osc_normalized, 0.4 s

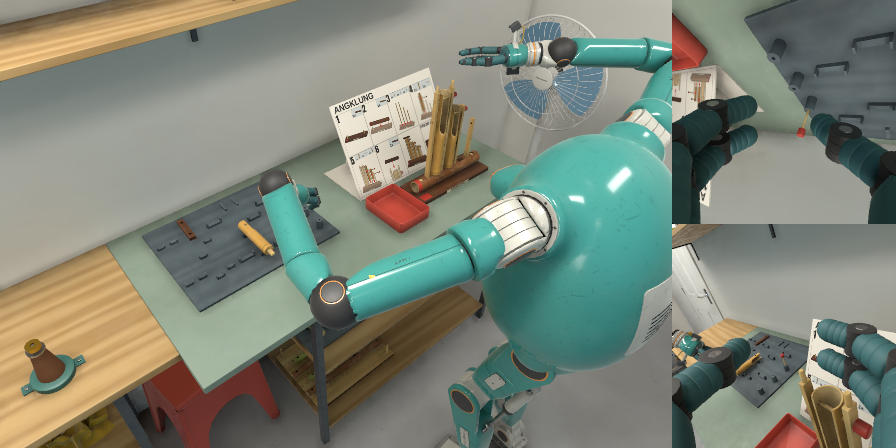R 450 -164 431, 68 73 -8, 70 -68 -23, 46, tips 0 -32 146, 12 31 147, -12 31 147. L 520 345 168, 42 -51 -75, 49 82 -28, 36, tips 0 27 146, 12 -26 147, -12 -26 147. Base. Camera -304 874 961, 59 -46 -66, -63 -78 -2

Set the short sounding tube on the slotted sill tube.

[-0.131, 0.280, 0.059, 0.006, -0.334, 0.269, 0.27, 0.000, 0.000, 0.000, 0.000, 0.000, 0.000, 0.000, 0.000, 0.000, 0.179, 0.203, -0.176, 0.237, 0.307, 0.214, 0.41, 0.000, 0.000, 0.000, 0.000, 0.000, 0.000, 0.000, 0.000, 0.000, 0.000, 0.000, 0.000]
